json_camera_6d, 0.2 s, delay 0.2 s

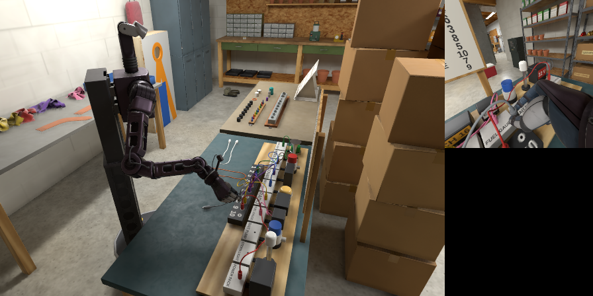R 65 193 1063, 76 49 44, 18 49 -85, 4, tips 12 26 105, 14 48 106, 6 38 54, -8 36 48, -19 35 44. Base. Camera 838, -2 -87 -50
{"arm": {"position": [0.065, 0.193, 1.063], "rotation": [0.630, -0.724, -0.280, 0.181, 0.488, -0.854], "gripper": 0.004, "thumb": [0.012, 0.026, 0.105], "index": [0.014, 0.048, 0.106], "middle": [0.006, 0.038, 0.054], "ring": [-0.008, 0.036, 0.048], "little": [-0.019, 0.035, 0.044]}, "base": [0.000, 0.000, 0.000]}

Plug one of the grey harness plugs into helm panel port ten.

{"arm": {"position": [0.066, 0.233, 1.087], "rotation": [0.629, -0.725, -0.281, 0.180, 0.488, -0.854], "gripper": 0.000, "thumb": [0.013, 0.034, 0.103], "index": [0.015, 0.040, 0.103], "middle": [0.006, 0.038, 0.053], "ring": [-0.008, 0.035, 0.048], "little": [-0.018, 0.035, 0.044]}, "base": [0.000, 0.000, 0.000]}
